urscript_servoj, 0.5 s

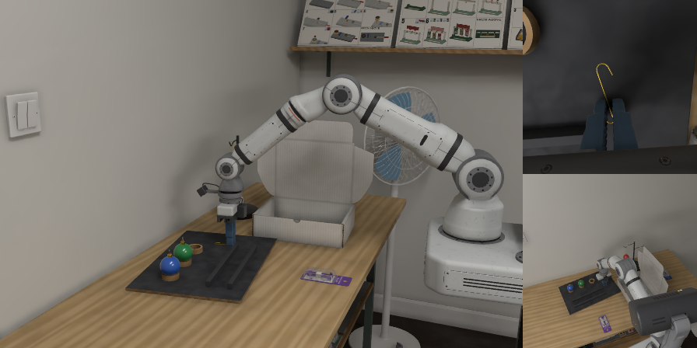R joints -5 56 75 0 50 1, 714 56 21, 0 0 -100, 6 -100 0, 6. Torso joints 490. Base. Camera 174 1505 612, 29 -93 -25, -96 -30 1
servoj([-0.0853, 0.9692, 1.3084, -0.0006, 0.8661, 0.0242])
rq_move(241)
set_torso([0.490])
set_base([0.000, 0.000, 0.0000])

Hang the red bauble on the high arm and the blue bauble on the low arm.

servoj([-0.0844, 0.9349, 1.3859, -0.0026, 0.8249, 0.0256])
rq_move(236)
